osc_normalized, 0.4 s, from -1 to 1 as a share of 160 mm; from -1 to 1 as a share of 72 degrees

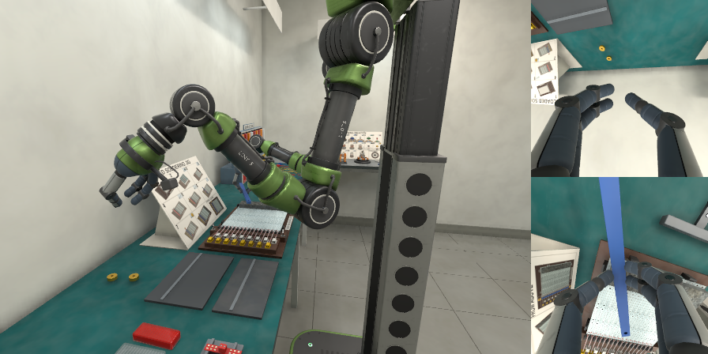R 502 -334 102, 0 -1 -100, -92 -40 0, 13, tips 0 -15 144, 12 14 147, -12 14 147. L 526 442 308, 58 -24 -78, 30 95 -7, 15, tips 0 17 145, 12 -16 146, -12 -16 146. Base. Camera 141 905 481, 20 -95 -24, -98 -20 0

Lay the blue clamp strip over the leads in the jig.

[-0.318, 0.634, -0.003, -0.002, -0.001, 0.301, 1.00, 0.000, 0.000, 0.000, 0.000, 0.000, 0.000, 0.000, 0.000, 0.000, -0.001, 0.002, 0.000, 0.000, 0.000, 0.000, 0.75, 0.000, 0.000, 0.000, 0.000, 0.000, 0.000, 0.000, 0.000, 0.000, 0.000, 0.000, 0.000]
